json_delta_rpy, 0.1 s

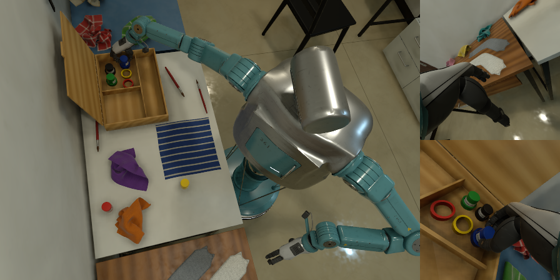R 166 -801 53, 0 0 -100, 81 -58 0, 30, tips 16 23 124, 21 67 125, 3 68 124. L 328 270 93, -1 -1 -100, -97 25 1, 96, tips 15 12 123, 21 -106 124, 4 -106 125. Base. Camera 631 -21 1275, -35 -16 -92, -67 73 12

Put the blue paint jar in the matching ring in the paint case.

{"right": {"position": {"x": 0.3, "y": 0.0, "z": -2.1}, "grip": 0.15, "thumb": {"thumb_x": -1.5, "thumb_y": 0.3, "thumb_z": 0.8}}}
